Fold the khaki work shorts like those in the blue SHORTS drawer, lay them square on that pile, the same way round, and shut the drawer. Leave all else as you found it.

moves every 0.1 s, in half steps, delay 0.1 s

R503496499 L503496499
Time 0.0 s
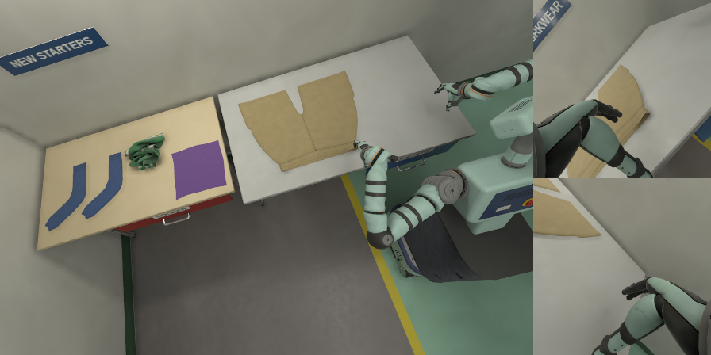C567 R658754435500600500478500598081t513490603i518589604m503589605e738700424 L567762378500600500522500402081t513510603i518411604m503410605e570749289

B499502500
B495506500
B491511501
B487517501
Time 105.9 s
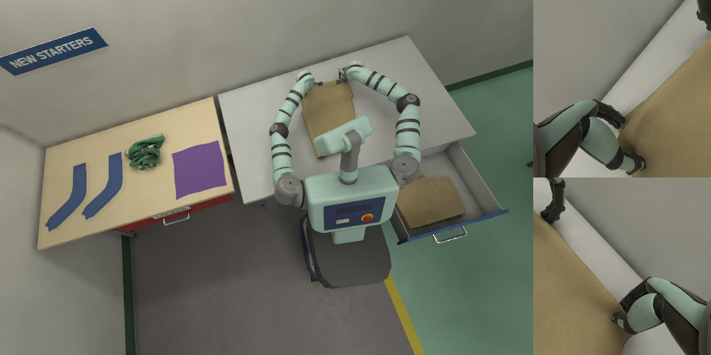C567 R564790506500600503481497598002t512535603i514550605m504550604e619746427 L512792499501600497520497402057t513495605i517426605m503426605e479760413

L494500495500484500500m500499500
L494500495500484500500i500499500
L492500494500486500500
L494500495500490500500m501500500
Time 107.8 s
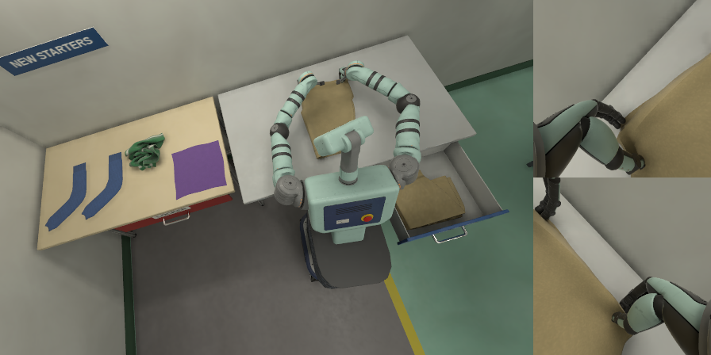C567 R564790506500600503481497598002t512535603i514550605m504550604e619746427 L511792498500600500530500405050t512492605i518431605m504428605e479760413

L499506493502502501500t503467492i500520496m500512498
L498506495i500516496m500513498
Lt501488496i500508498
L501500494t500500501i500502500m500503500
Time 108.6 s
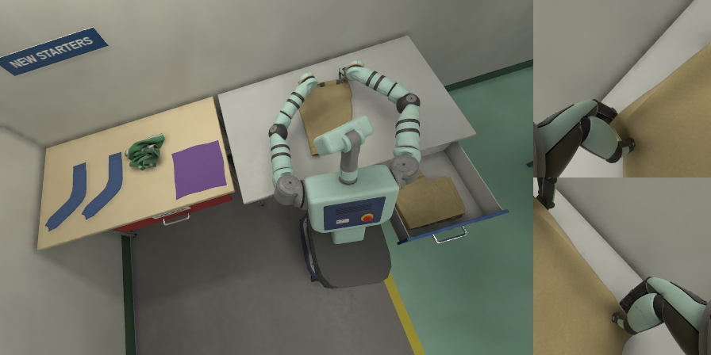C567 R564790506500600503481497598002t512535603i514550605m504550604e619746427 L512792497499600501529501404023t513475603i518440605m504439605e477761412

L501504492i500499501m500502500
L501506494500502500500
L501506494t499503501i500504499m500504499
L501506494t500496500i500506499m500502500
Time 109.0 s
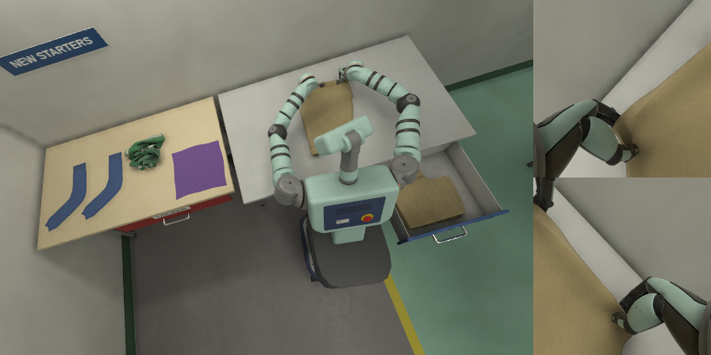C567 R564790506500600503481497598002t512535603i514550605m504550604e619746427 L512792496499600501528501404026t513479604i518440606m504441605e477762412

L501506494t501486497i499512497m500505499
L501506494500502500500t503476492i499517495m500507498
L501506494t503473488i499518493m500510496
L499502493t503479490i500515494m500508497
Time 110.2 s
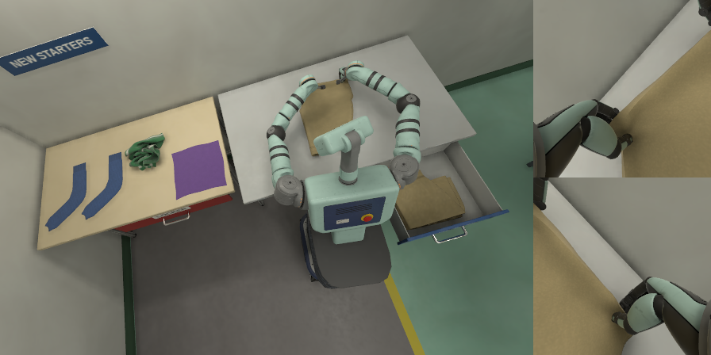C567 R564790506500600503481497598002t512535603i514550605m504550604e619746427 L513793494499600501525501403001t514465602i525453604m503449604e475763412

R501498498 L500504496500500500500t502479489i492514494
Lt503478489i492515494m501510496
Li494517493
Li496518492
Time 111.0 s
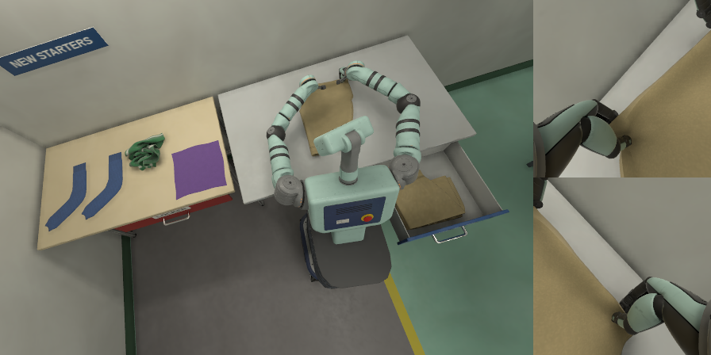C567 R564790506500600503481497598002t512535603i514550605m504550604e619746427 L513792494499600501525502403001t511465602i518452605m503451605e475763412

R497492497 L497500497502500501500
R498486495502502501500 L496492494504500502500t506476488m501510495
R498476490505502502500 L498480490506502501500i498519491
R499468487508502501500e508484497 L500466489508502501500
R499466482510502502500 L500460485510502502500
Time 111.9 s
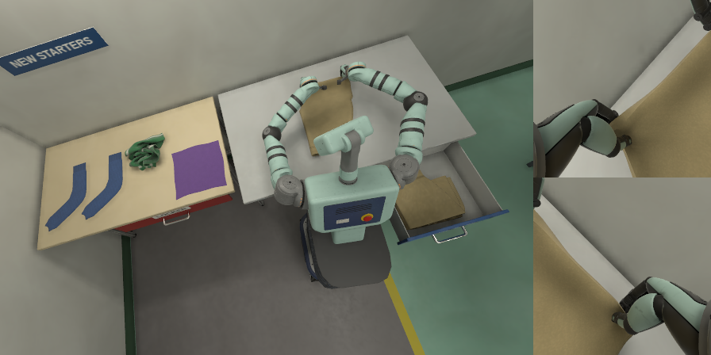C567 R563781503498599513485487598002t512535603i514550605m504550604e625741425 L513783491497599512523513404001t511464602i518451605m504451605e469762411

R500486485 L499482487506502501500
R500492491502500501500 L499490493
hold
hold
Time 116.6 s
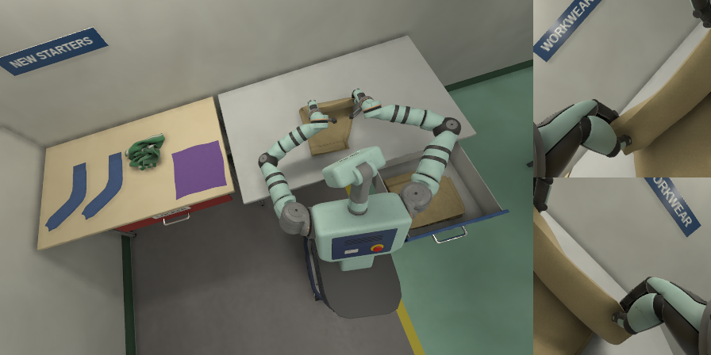C567 R571772458494592538486461591002t512536602i514550605m504550604e645738388 L520774450493592538517539409000t511464602i518451605m504451605e464766378

R504508471506498501500 L502508477506502501500
R504512467508498501500 L503510473508502501500
R504516467508498501500 L504514471508502501500
R503518469508500501500 L502516475508500501500
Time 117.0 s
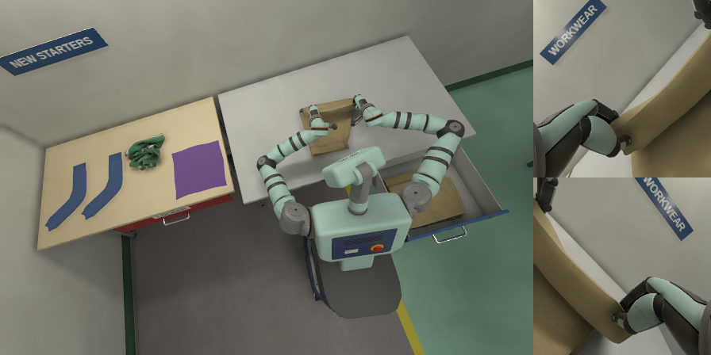C567 R572775452493590543485456589002t512536602i514551605m504550604e649740387 L521777446493590543515544411000t511464602i518451605m504451605e462769376

R504522471506500501500 L502518477506500501500
R504524471504500502500 L503520479504500500500
R503526473504500502500 L503520479504500502500
R503526477504500500500 L502520481504500502500
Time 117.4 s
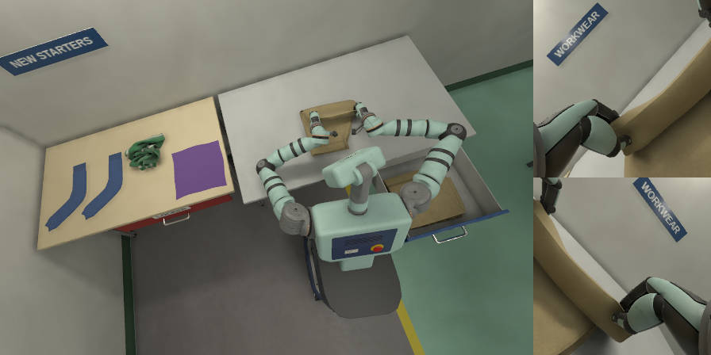C567 R573781446492588547485452586002t512536602i514551605m504550604e652745385 L521782441492588548515548414000t511464602i518451605m504451605e461775374

R502524481504500500500 L500520485504500502500
R499518487 L500514489e495504496
R500512491 L499508493
R501504494 L500502496
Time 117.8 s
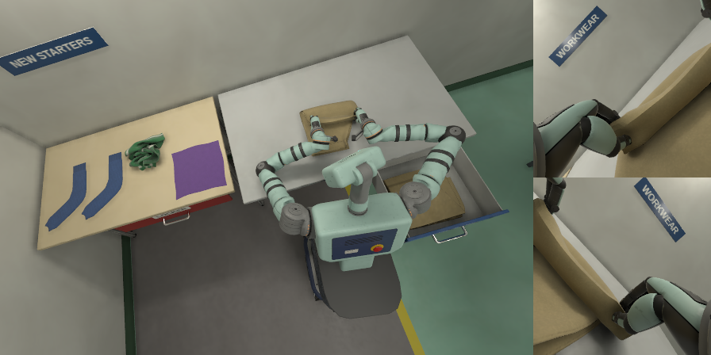C567 R573786443492587549485450585002t512536602i514551605m504550604e653748384 L521786439491587549514550414000t511464602i518451605m504451605e460777372

hold
hold
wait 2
R499496497502500501500
L501496498
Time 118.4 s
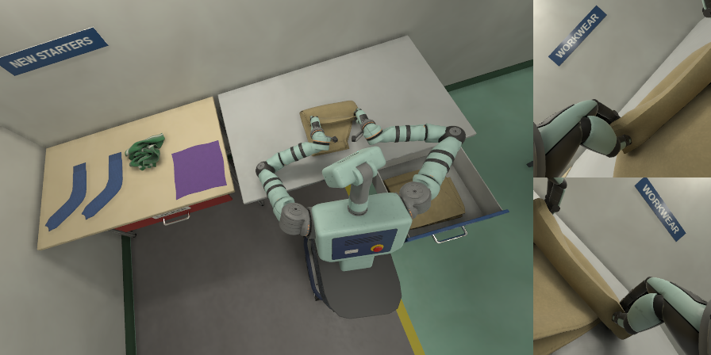C567 R573786443492586549485450585002t512536602i514551605m504550604e653748384 L522786439491587549514550414000t511464602i518451605m504451605e460777372

hold
hold
hold
R501498494 L501498494
R500498489 L501498487
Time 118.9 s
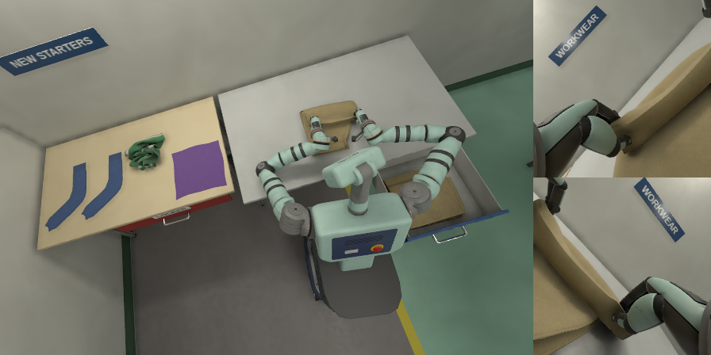C567 R573786443491586550485450585002t512536602i514551605m504550604e653748384 L522786438491587549514550414000t511464602i518451605m504451605e460777372

R501498487 L502498486
R501498487e500494500 L503498488
R501496492496500498500t503517492i503485494m500494497 L501496492498500499500t504484492i498515493m500508496
R500494496492500499500t501502499i503493498m500498500 L501494494495500498500t503497499i499506498m500503498
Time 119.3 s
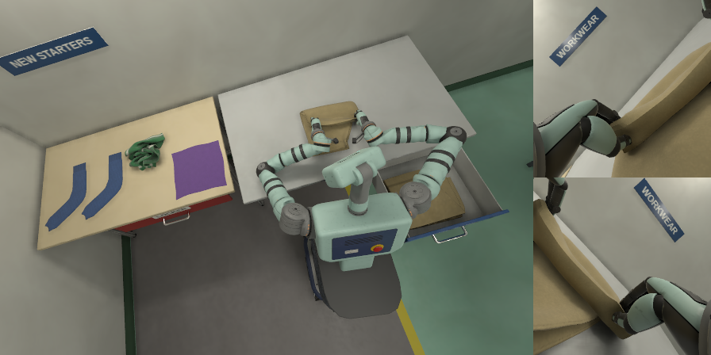C567 R574787441492587549485451586002t512536602i514551605m503550604e654747384 L522786436492587548514549414000t510464602i518451605m503451605e460778372

R499492497492500499500t500487502i503505500m500507501 L500494496492500499500t502513502i500493500m500493500
R501492498492500499500t500490502i502502500m500502501 L499492497490500498500t503508502i501498500m500498500
R501492498490500498500t500485501i502509500m500508500 L499492497490500498500t502514501i501491500m500492500
R499492497490500498500t500495501i501503501m500501500 L501492498492500499500t501505501i500497500m500498500
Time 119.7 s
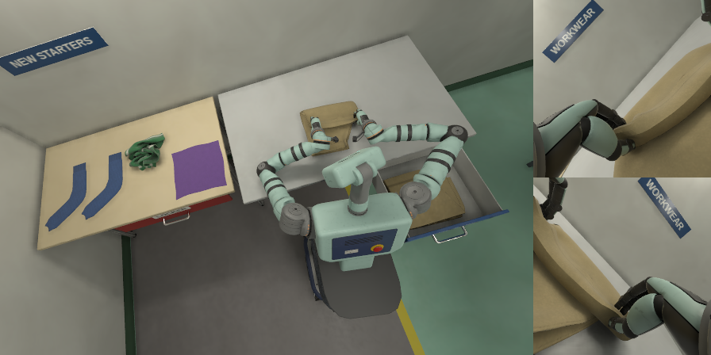C567 R574786440493590542484457589017t513525604i518554605m503555605e653745384 L522786436493590542515543411014t513474604i518447605m503447605e461778373

R499492497492500499500t500493500i500507500m500506500 L501492498492500499500t500508500i500493500m500493500
R498492499492500499500t500499500i500502500m500502500 L499492497492500499500t500502500i500498500m500498500
R498488499492500499500t500494500i500507500m500507500 L499490497492502499500t500507500i500493500m500493500
R497486501492498499500t500499500i500501500m500501500 L500488500492502499500t500502500i500498500m500498500
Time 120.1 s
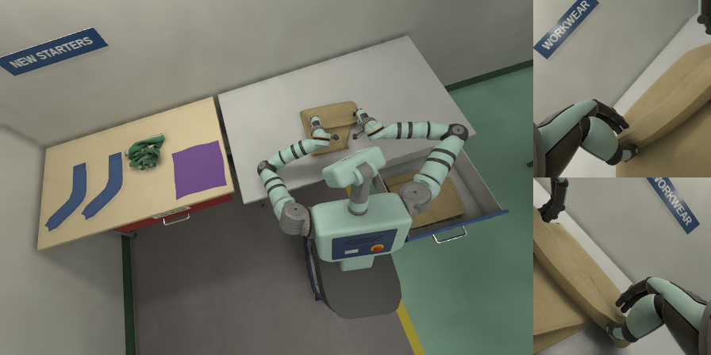C567 R574785440494593536484463592028t513519605i518560605m503560605e653743384 L522785436494593536515537408027t513480604i518441605m503441605e462776374

R497484503488494497500t500494500i500506500m500506500 L498482504488504497500t500506500i500493500m500493500
R498478505485492495500t500498500i500501500m500501500 L500478504484508497500t500502500i500498500m500498500
R497476507482492496500t500493500i500507500m500507500 L499476506481510498500t500507500i500493500m500493500
R495476506480490496500t500498500i500501500m500501500 L501476507481510498500t500502500i500498500m500498500
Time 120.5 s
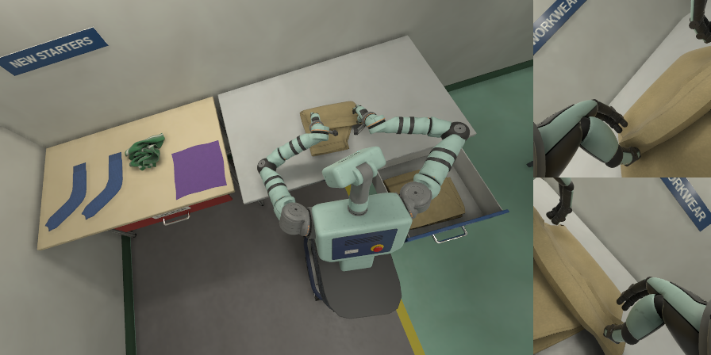C567 R574782442495596527479472594036t513515605i518564605m503563605e652740384 L523782437497596527511527404036t513485604i518436605m503436605e462774375

R494480508481490494500t500494500i500506500m500506500 L500478509481510498500t500507500i500494500m500493500
R494482508483490495500t500499500i500501500m500501500 L500482509481512498500t500502500i500499500m500499500
R494486508482488496500t500493500i500507500m500507500 L500488509481512498500t500507500i500493500m500494500
R493492510482486496500t500498500i500502500m500502500 L502492510483512499500t500502500i500498500m500499500
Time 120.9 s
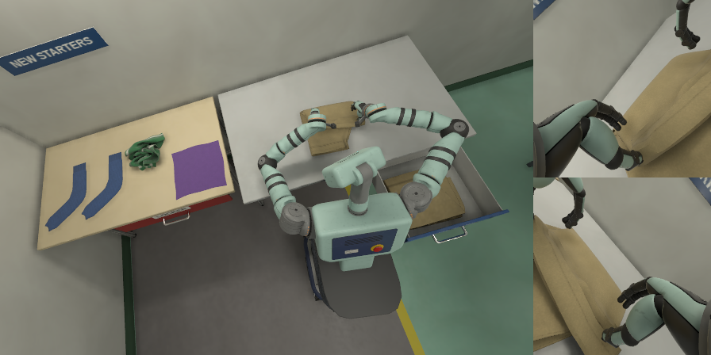C567 R572778443497599512471487595045t512511605i518568605m503568605e650736385 L523778439500599512503512401046t513490604i518432605m503431605e464768377

R492494512483486495500t500493500i500506500m500507500 L502496510482512501500t500507500i500493500m500493500
R493496510483486495500t500497500i500502500m500502500 L501496512482514501500t500502500i500498500m500498500
R491498509485486494500t500492500i500507500m500507500 L501498512485514500500t500507500i500493500m500493500
R492500512486486492500t500497500i500503500m500503500 L503498512485514500500t500502500i500498500m500498500
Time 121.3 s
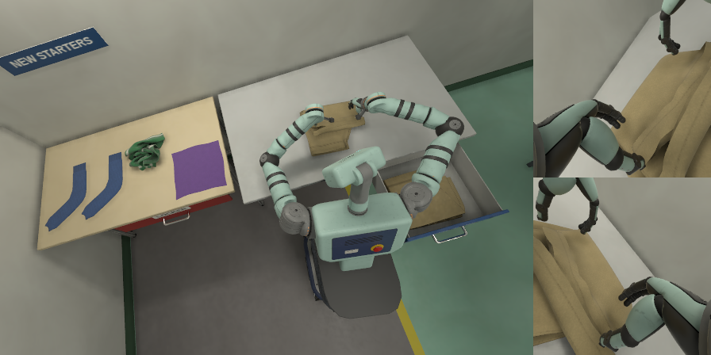C567 R571778446500600498460502592056t512505605i518573605m503573605e646736387 L524778441500600498493498400056t513495605i518426605m503426605e467765379

R492502512486484492500t500493500i500507500m500507500 L503500512484516502500t500507500i500493500m500493500
R491502511485484494500t500496500i500504500m500504500 L503504512486516502500t500503500i500498500m500497500
R492502512488486492500t500492500i500508500m500508500 L503504512488516503500t500508500i500493500m500492500
R493504510492486494500t501491498i500507499m500510499 L502504510488514503500t500510499i500493500m500490500
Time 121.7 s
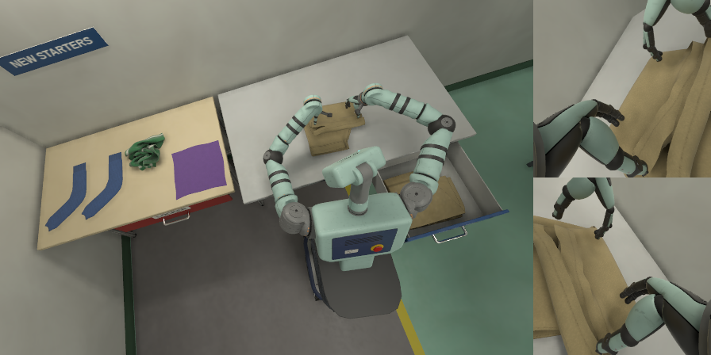C567 R570779449507599487450515585069t512498605i518580606m503580606e640736391 L524779445497599486481486403068t513501605i518420606m503421605e471763381

R495504506494490495500i500507499m500509500 L501502507490510502500i500493499
R496502505495492496500 L503502503496508500500i500495499
hold
Rt500499500
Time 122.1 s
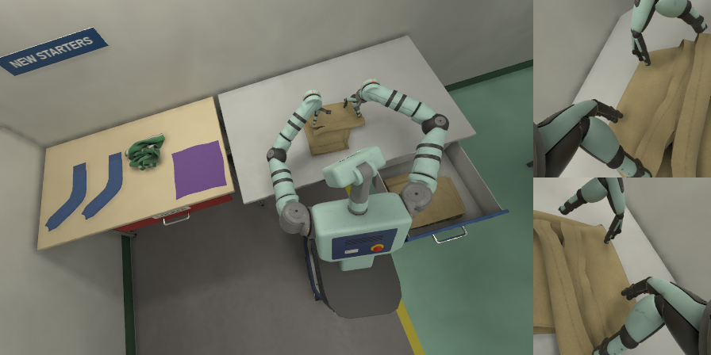C567 R569781451512598483444521580081t513490603i518587605m503590605e635738393 L525781446495598480474479406081t512510603i518413605m503411605e475761382

hold
L499496497
hold
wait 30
R500502496 L500500496
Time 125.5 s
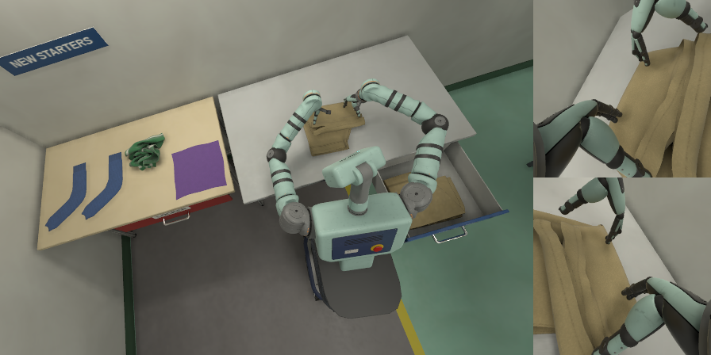C567 R569781450512598483444520580081t513490603i518587605m503590606e635738393 L525781446495598480474480406081t512510603i518411604m503411605e475761382

R500506496 L499506493499500502500
R501510492 L500510489
R500512489 L502512486
R502512486 L502512481
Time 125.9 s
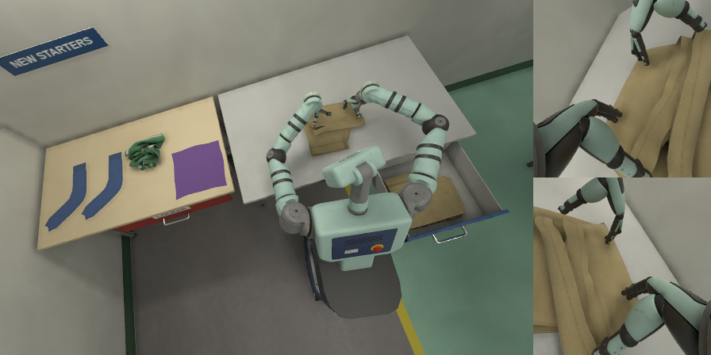C567 R569783449512598483444520580081t513490603i518587605m503590606e636739393 L525783445494598480474479406081t512510603i518411604m503411605e474763381

R502512481 L501510478
R503510477 L502508475
R504506476 L503506473
R502502475 L503504473
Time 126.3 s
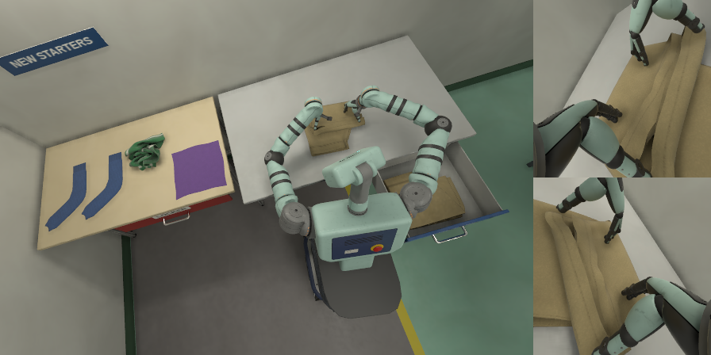C567 R570786445512598483444520580081t513490603i518587605m503590606e639740392 L526786440494598480474479406081t512510603i518411604m503411605e471766380

R502500475 L503500473
R502498475 L503496473
R504496476 L503496473
R504496476 L503496473
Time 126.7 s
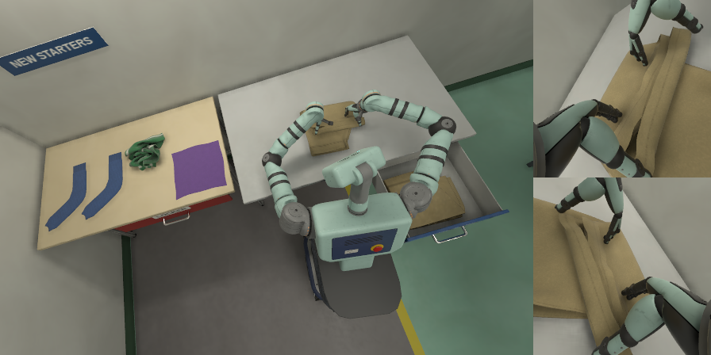C567 R570787440512598484444520581081t513490603i518587605m503590606e642739390 L527786434494598480474479406081t512510603i518411604m503411605e468767379

R502498475 L503496473
R503498473 L503498473
R503496473 L503498473
R503496473 L503496473
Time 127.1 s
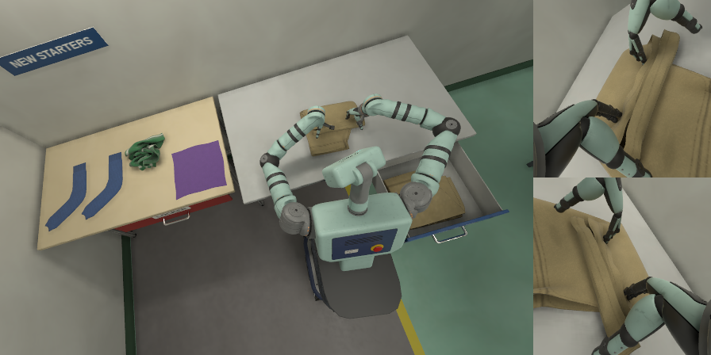C567 R571787435512598484444520580081t513490603i518587605m503590606e645738389 L527787430494598480474479406081t512510603i518411604m503411605e466767378

R503496473e504490495 L504496471
R504496476e504492495 L505496474
R503496479 L503496477
R501496483 L501496483
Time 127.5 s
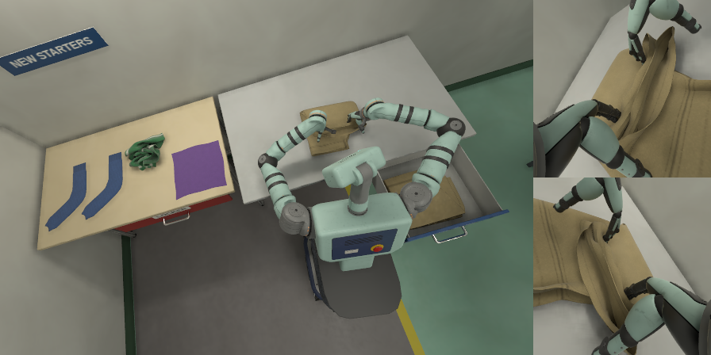C567 R572787430512598484444520580081t513490603i518587605m503590606e648736386 L529786424494598480474479406081t512510603i518411604m503411605e464766377

R501498487 L501496487
hold
hold
R499496497
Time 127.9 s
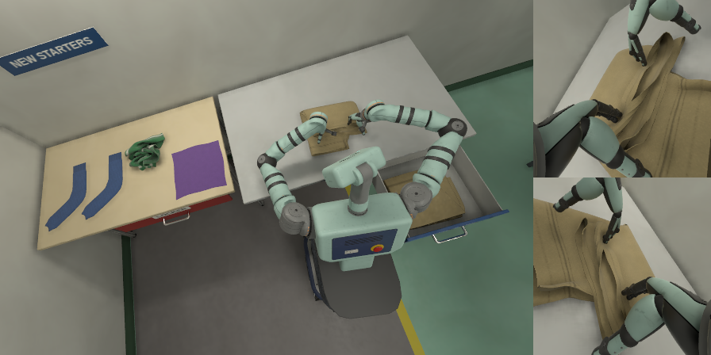C567 R572787428512598483444520580081t513490603i518587605m503590606e648736386 L529786422494598480474479406081t512510603i518411604m503411605e463766377

hold
hold
hold
hold
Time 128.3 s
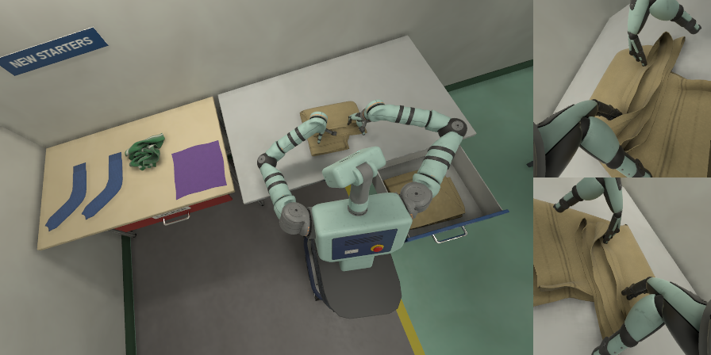C567 R572787428512598483444520580081t513490603i518587605m503590606e648736386 L529786422494598480474479406081t512510603i518411604m503411605e463765377

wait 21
R501498494 L500496491
R501498487 L500496485
R503496479 L502496481
R502496475 L502496475
